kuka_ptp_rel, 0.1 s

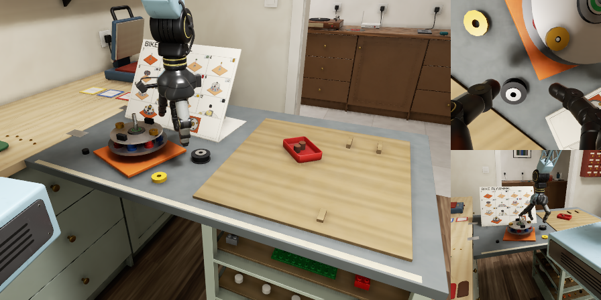R joints 13 38 9 109 -8 32 -34, 685 -56 92, 1 2 -100, 81 58 2, 68, tips 0 -48 176, 30 121 160, 0 43 178, -30 120 161. Torso joints 549. Camera -69 -413 474, 84 25 -48, 28 -96 -2

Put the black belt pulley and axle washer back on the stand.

PTP_REL {A1 0.32, A2 0.59, A3 -0.39, A4 -0.25, A5 -0.53, A6 -0.12, A7 -0.64}
GRIP(68.3)
SET_ring({ring_x 0.0, ring_y -1.5, ring_z 1.3})
